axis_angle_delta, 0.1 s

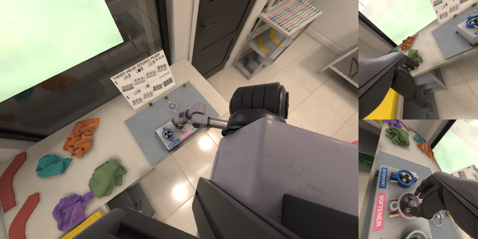R 250 -270 934, 0 1 -100, 93 36 0, 32, tips 15 22 125, 22 69 126, 5 69 125, -11 40 66, -27 37 60. L 250 240 1022, 0 0 -100, -94 34 0, 96, tips 15 12 123, 26 -105 124, 5 -106 125, -16 -106 122, -40 -102 103. Base. Camera 177 -49 1732, 10 -30 -95, -94 -33 0

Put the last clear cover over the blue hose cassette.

right position: 1.5 -1.9 0.3; rotation: 0.00 0.03 1.00 3.1; gripper: 2.0; thumb: 0.0 0.8 -0.1; index: 0.0 -0.3 -0.1; middle: 0.0 -0.3 -0.1; ring: 0.0 0.0 -0.1; little: 0.0 0.0 -0.1
left position: 0.0 0.0 0.0
base: 0.0 0.0 0.0
